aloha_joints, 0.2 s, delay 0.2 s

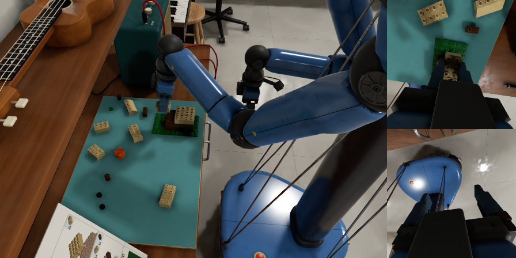R joints 0 -41 138 0 -97 0, 191 -216 741, 0 0 -100, 0 -100 0, 94. L joints -45 28 80 -6 -103 44, 477 -150 804, 14 0 -99, 2 -100 0, 30. Torso joints 594. Base. Camera 331 558 1510, 4 -65 -76, -100 -8 1
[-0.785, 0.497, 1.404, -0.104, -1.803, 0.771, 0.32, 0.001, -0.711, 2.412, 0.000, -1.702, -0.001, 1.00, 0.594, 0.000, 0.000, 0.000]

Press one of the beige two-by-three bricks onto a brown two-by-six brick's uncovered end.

[-0.822, 0.487, 1.418, -0.107, -1.811, 0.798, 0.21, 0.002, -0.712, 2.412, 0.000, -1.701, -0.002, 1.00, 0.594, 0.000, 0.000, 0.000]
